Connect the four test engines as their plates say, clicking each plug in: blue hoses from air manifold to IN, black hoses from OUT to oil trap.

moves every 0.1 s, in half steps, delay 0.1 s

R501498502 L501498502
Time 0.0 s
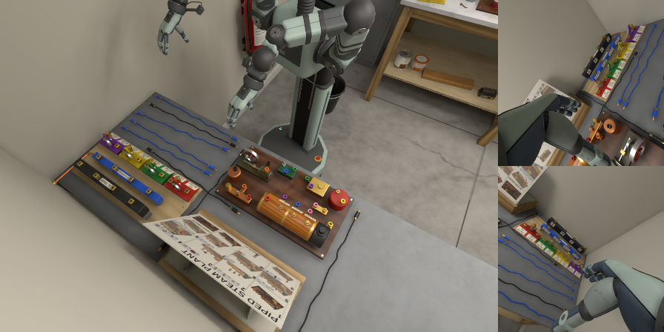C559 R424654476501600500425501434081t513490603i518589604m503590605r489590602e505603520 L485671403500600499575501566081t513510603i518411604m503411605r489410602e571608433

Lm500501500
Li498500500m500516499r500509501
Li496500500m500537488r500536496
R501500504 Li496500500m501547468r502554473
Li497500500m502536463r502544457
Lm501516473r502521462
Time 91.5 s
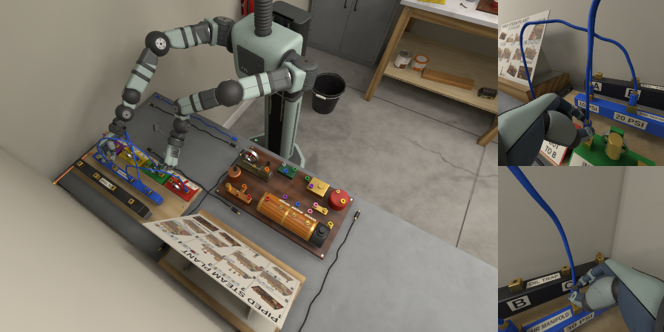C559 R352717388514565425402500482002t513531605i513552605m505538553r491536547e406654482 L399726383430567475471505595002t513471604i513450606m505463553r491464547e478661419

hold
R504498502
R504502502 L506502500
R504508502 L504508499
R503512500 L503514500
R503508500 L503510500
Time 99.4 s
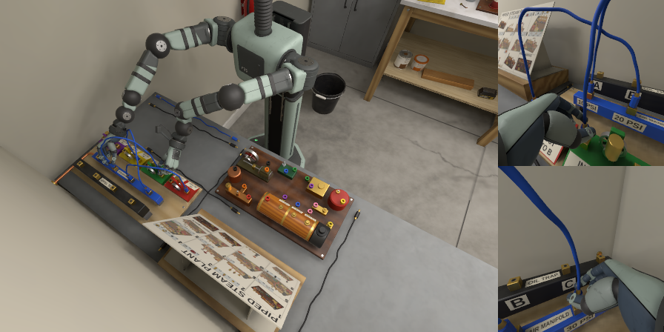C559 R352719388514565425402500482007t513526604i513554605m506537559r492533553e406656481 L399728383425562476470500595007t514475604i513446605m506463561r491466553e479662416

R504498502t499499500i499502500 Lt499502500i499499500r500500502
Rt500502500i500499500 Lt500499500i500502500
R506494500i501497500m500499501 L504496502
R504490502 L504492502
R504486502 L504488502
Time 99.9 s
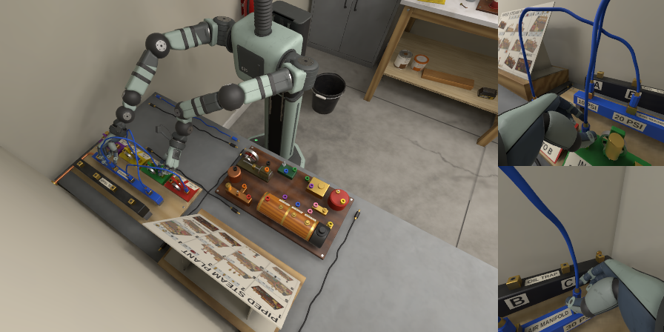C559 R352719388514565425402500482011t512523604i513556606m506537561r492534556e406656482 L399728383425562476470500595012t512478604i513444605m506463562r491466556e479662416

R505484503m500500501 L504488502t500499500
R505488503 L504492502
R504494502
hold
hold
hold
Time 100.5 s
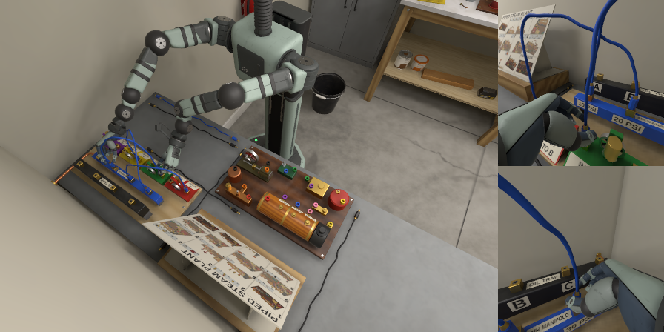C559 R352717389514565425402500483010t512523604i513555606m506537562r492534556e406654482 L399726383425562476470500595011t512477604i513444605m506463562r491466556e479661416

hold
L508498501t500497500i500503500
L510496499t500495500i500505500
L509496498
Lt500495500i500505500
Lt500495500i501505500
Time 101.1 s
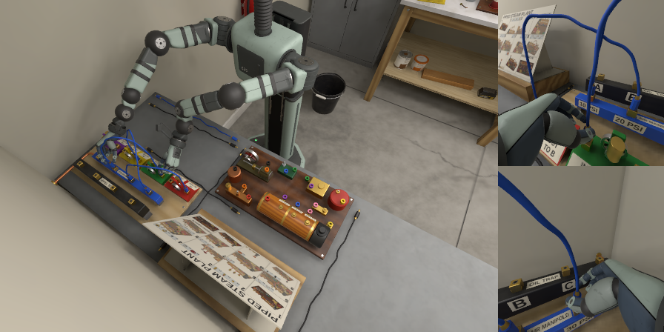C559 R352717388514565425402500482010t512523604i513555606m506537562r492534556e406654482 L400726383425562476470500595005t512473605i513448605m506463562r491466556e480660415

L503500500i501505500
L501500502t500495500i501505500
R503498500 L501502502t500499500i500503500
L501506502t501491497i501509497r500500499
R502500499 L503510503t502484494i503516493m500500497r500500497
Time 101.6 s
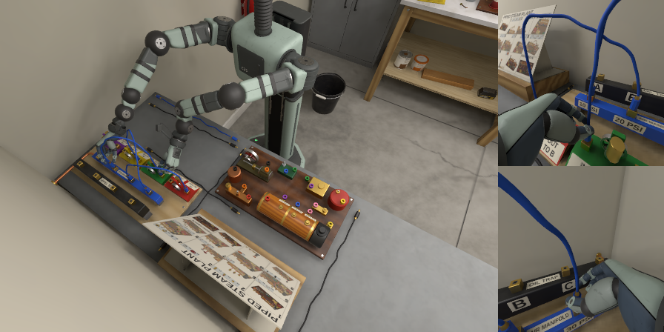C559 R352717388514565425402500483010t512523604i513555606m506537562r492534556e406654482 L400726383425562476470500595000t513469605i514453606m506463562r491466556e479660415

R502502499 L504512505t502479492i504520491
R500502497 L502512506
Lm500500497r500500498
L503512503r500500498
Lm500500497r500500498
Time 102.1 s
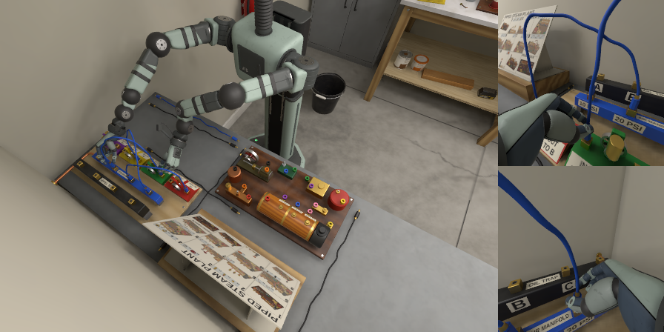C559 R352717388514565425402500482010t512523604i513555606m506537562r492534556e406655481 L400726384425561476469500595000t513467605i513453606m506463558r491466552e479661415

hold
Lm500500498r500500498
hold
R502500499 Lm500500498r500499498
R500502500
hold
Lm500499499r500499498
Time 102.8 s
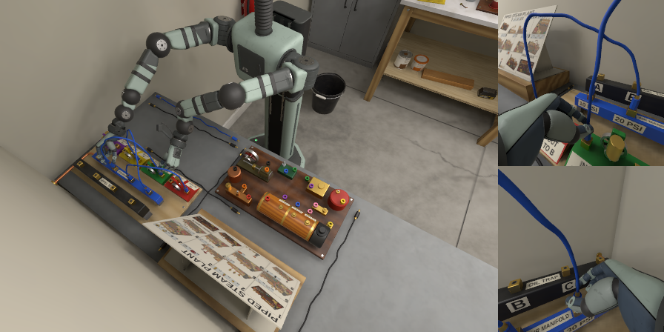C559 R352718388514565425402500482010t512523604i513555606m506537562r492534556e406656481 L400726384424561476469500595000t513467605i513453606m506463554r491465549e479661415

hold
hold
R500500497 L498520504
R499502496 L495528504
R499504496 L497530503
R499504496 L501530502
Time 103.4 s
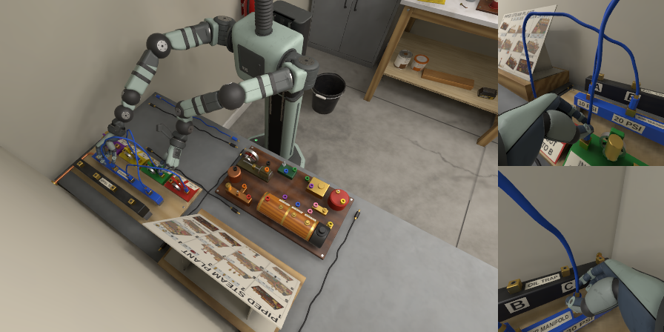C559 R351718388514565425402500482010t512523604i513555606m506537562r492534556e406656481 L399727383424560475469500595000t513467605i513453606m506462553r491464547e479662416

L504528505
L504526507
L501526510
hold
L499526508
